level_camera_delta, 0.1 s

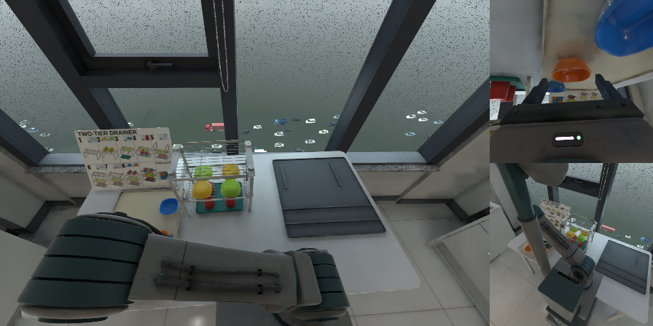R -332 733 234, -32 72 62, -89 0 -46, 93. Base. Camera 790, 0 75 66, 100 0 0

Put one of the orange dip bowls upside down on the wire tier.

R498517505501500500500 B500500500
